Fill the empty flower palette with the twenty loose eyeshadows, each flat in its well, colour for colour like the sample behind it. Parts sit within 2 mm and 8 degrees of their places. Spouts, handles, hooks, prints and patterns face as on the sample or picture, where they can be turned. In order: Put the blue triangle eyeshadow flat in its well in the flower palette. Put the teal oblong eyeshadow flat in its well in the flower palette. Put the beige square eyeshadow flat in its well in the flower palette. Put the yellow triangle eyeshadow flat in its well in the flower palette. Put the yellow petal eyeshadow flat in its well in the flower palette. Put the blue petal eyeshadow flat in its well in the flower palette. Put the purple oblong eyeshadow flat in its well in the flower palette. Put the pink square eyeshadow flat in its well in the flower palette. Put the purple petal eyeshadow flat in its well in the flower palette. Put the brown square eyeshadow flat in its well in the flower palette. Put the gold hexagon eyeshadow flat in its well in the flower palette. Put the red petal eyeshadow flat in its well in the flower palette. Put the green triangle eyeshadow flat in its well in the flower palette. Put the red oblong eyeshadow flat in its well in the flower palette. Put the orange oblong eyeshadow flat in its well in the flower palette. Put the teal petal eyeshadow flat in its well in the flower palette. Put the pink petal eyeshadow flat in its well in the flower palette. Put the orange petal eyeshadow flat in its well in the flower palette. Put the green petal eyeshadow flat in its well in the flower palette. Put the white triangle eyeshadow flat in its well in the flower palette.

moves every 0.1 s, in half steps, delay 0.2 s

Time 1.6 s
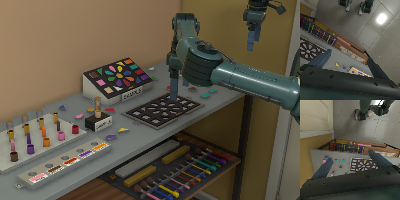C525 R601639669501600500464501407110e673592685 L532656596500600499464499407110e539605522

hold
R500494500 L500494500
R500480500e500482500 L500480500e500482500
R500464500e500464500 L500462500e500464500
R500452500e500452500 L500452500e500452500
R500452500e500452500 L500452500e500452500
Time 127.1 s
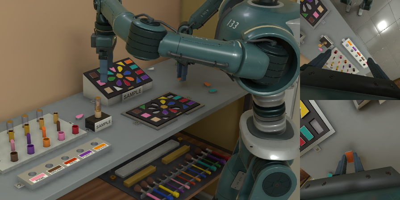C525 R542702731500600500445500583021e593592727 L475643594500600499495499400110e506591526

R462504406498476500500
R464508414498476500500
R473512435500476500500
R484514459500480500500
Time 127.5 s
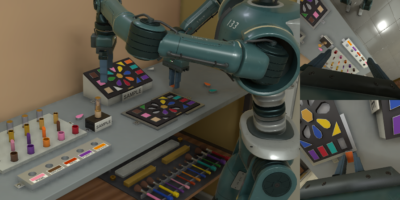C525 R533703710500600500429500571021e590601729 L475643594500600499495499400110e506591526

R492514482
R497514495
hold
hold
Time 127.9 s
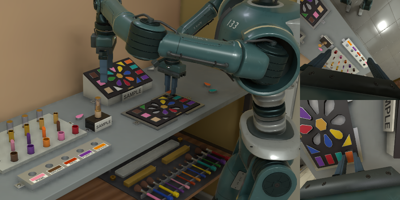C525 R532706706500600500425500566021e588606729 L475643594500600499495499400110e506591526

hold
R502502500500498500500
R501506502
R500508502
R500508500
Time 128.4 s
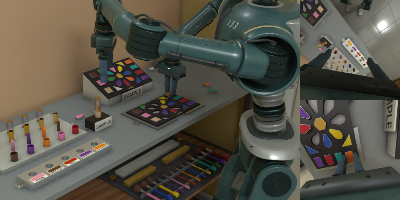C525 R532707706500600500424500565021e588607729 L475643594500600499495499400110e506591526

R500508498
R500510500
hold
hold
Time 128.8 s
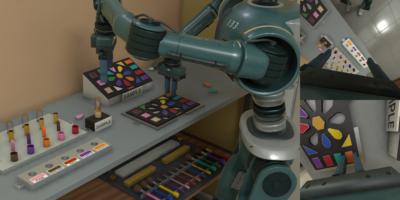C525 R532708706500600500424500565021e587608729 L475643594500600499495499400110e506591526

R500500500
hold
R500500500500500500504
hold
hold
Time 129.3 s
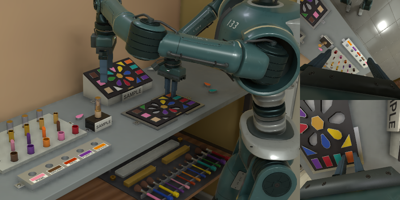C525 R532709706500600500424500565025e587608729 L475643594500600499495499400110e506591526

hold
R500492500
R502482500500502500508
R511476505500508500500
R526474511500514500500
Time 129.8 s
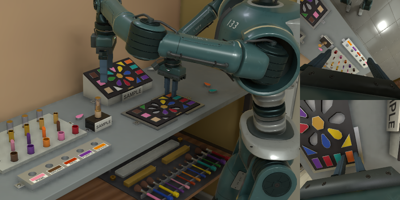C525 R532706706500600500425500566033e588607729 L475643594500600499495499400110e506591526

R552478522500520500500
R575482530500522500500
R589490537500524500500
R593496540500526500500
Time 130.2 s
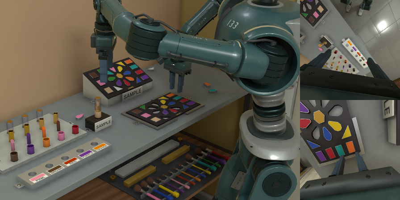C525 R544702711500600500435500576033e592594728 L475643594500600499495499400110e506591526

R595500539500526500500e524440479
R595502539500524500500
R593506538500524500500
R586510536500524498500
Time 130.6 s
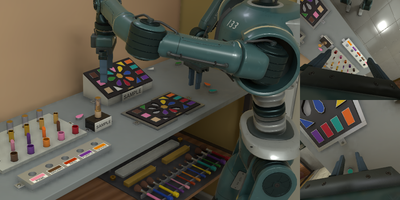C525 R562702718499600500448500586033e596580723 L475643594500600499495499400110e506592526

R563516527499522498500
R539518518500518500500
R516514508500512500500
R506506501
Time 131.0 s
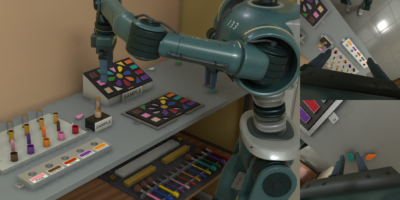C525 R576705724500600500463500593033e597577722 L475643594500600499495499400110e506591526

hold
hold
R498514500
R496526499500498500497
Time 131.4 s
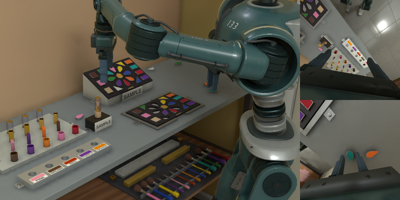C525 R576705724500600500464500593033e597578722 L475643594500600499495499400110e506591526

R497524497
R498510500
R500502500500500500497
hold
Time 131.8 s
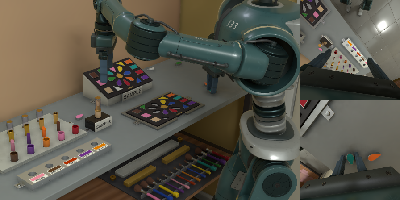C525 R576709724500600500464500593027e596582724 L475643594500600499495499400110e506591526

R500500500500500500497
hold
R500500500500500500497
hold
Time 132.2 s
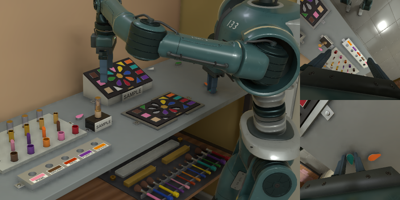C525 R576709724500600500464500593024e596582724 L475643594500600499495499400110e506591526

R500500500500500500497
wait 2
R500486500
R498472500500502500500
R489468493500504500500
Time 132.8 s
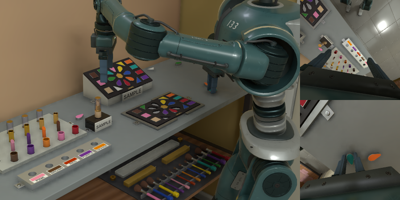C525 R576708724500600500464500593022e596581724 L475643594500600499495499400110e506591526

R478476482500506500500
R457482468500506500500
R438488453500508500500
R424494441500510500500
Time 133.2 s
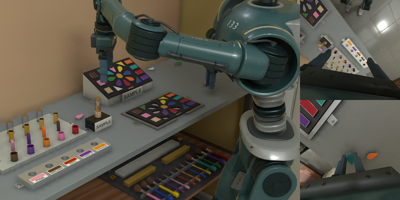C525 R571703720500600500467500594022e597578722 L475643594500600499495499400110e506591526

R419498438500510500500
R419498438500508500500
R417498439500508502500
R417500439500510502500
